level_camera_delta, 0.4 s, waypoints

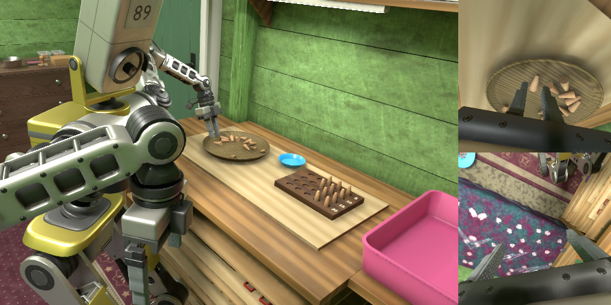R -79 382 399, 0 100 0, 23 0 97, 110. L -26 574 1362, 29 93 -21, 59 0 81, 25. Base. Camera 636, 3 43 90, 100 -6 0

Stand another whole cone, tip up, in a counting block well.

R501501500 L506518496500501499500
